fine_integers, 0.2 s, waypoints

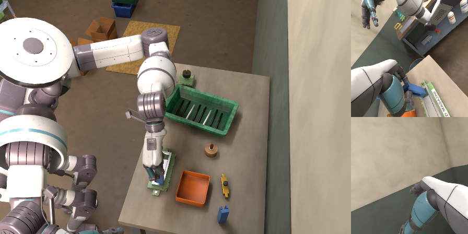R 403 -605 328, 85 4 -53, 27 -90 35, 119, tips 21 -14 152, 30 130 154, 6 130 155. L 522 -263 111, 26 -4 -97, 26 96 3, 7, tips 24 -41 134, 27 -79 135, 9 -56 79. Base. Camera 488 -842 1122, 10 62 -78, 99 -15 0
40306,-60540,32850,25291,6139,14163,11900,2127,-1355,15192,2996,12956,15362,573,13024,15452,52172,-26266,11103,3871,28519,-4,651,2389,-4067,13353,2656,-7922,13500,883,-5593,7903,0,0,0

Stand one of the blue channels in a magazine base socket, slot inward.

40394,-60610,32811,25301,6133,14163,11900,2125,-1353,15192,2996,12954,15362,572,13023,15453,52171,-26256,10203,3909,28521,78,0,2743,-6347,12203,3038,-5826,12423,885,-5602,7906,10,14,1
